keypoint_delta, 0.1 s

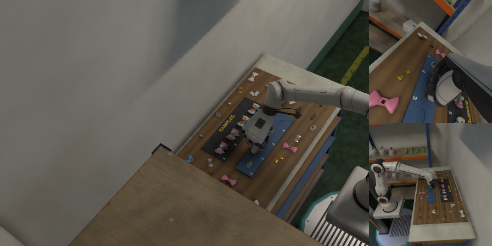R 161 1469 957, -1 100 1, -70 0 -72, 0, tips 25 55 153, 26 77 155, 10 64 89, -14 60 80, -31 59 73. Base. Camera 2332, -9 79 61, 99 12 0

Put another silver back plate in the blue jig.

R505502506490500488490498488t502510495i502491495m500499500r500500500l501500500 B500500500
